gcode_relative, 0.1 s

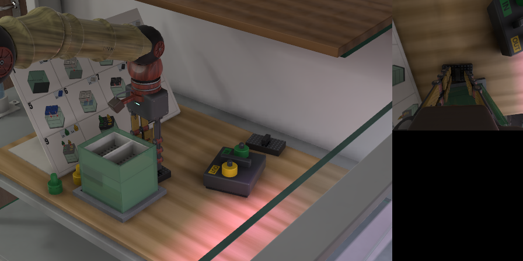R 678 214 905, 0 0 -100, 10 -100 0, 36. Base. Camera 23 -817 1681, 53 69 -50, 79 -61 0

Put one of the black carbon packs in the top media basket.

G91 G1 X0.1 Y-0.1 Z-0.8 A-0.1 B0.1 C0.0 S0.1
